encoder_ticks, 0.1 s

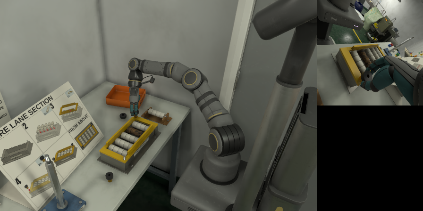R joints 43 62 49 54 -9 96 -117, 513 -97 853, 0 0 -100, -35 94 0, 26, tips 13 20 105, 20 58 106, 5 58 105. Torso joints 448. Base. Camera -45 705 1582, 39 -72 -58, -87 -49 3
2534,2751,2607,2657,1940,3140,722,26,13,20,105,20,58,106,5,58,105,448,0,0,2048

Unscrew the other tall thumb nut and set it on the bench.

2654,2644,2608,2869,2041,2901,913,35,14,15,105,21,63,106,5,63,105,448,0,0,2048
